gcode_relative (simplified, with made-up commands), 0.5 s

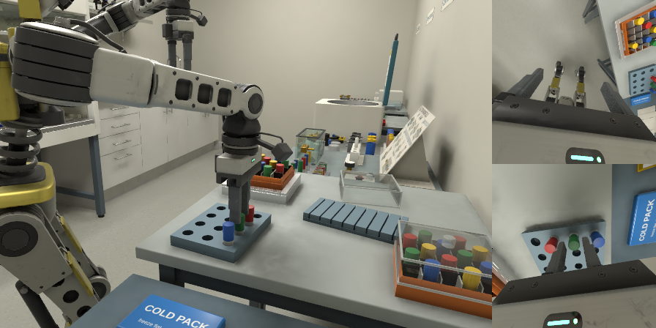R 329 -466 65, 0 0 -100, -78 -63 0, 32. L 402 27 326, 0 0 -100, 0 -100 0, 110. Base. Camera 25 -983 337, 50 82 -28, 86 -51 3

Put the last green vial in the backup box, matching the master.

T1 G91 G1 X-0.1 Y-0.3 Z-6.8
